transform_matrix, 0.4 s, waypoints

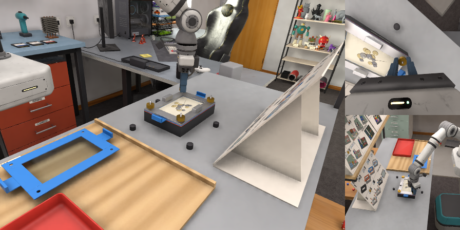R 522 454 64, 0 0 -100, -54 84 0, 22. Base. Camera 881 -238 369, -44 77 -47, 85 52 6
matrix: -0.841 -0.541 0.000 0.522 -0.541 0.841 -0.002 0.454 0.001 -0.002 -1.000 0.064; gripper: 0.022
base: 0.000 0.000 0.000

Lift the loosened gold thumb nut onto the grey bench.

matrix: -0.969 -0.245 -0.001 0.521 -0.245 0.969 -0.002 0.454 0.001 -0.002 -1.000 0.087; gripper: 0.013
